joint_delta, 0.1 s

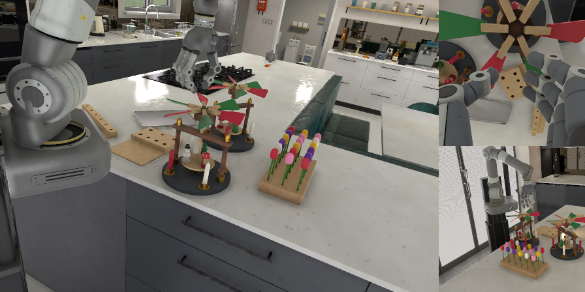R joints 34 14 59 109 -35 76 -172, 502 140 314, 0 0 -100, -100 -2 0, 38, tips 0 -32 176, 30 30 178, 0 29 178, -30 30 178. Torso joints 879. Base. Camera -23 -698 569, 56 71 -43, 82 -56 14

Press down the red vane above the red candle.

R603529584511459502498501t500499499i500500500m500501500r500500500 B500500500
